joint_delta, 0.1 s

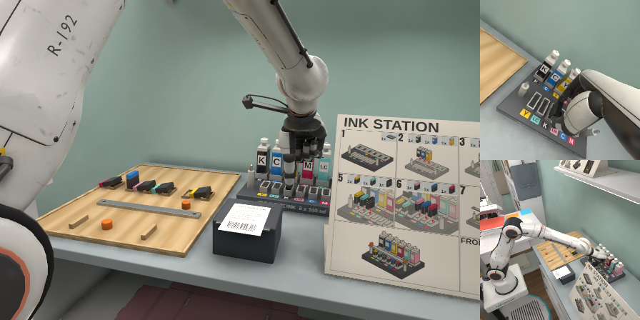R joints 22 26 95 22 30 -52, 719 -198 77, 2 -1 -100, 100 -3 2, 21, tips 21 38 176, 21 96 178, 9 64 89, -14 61 80, -31 59 72. Torso joints 472. Base. Camera -72 -251 347, 93 23 -28, 24 -97 2

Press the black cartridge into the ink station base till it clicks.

R500507507513490490485t505539486i507462486m500500500r500500500l501500500 B500500500
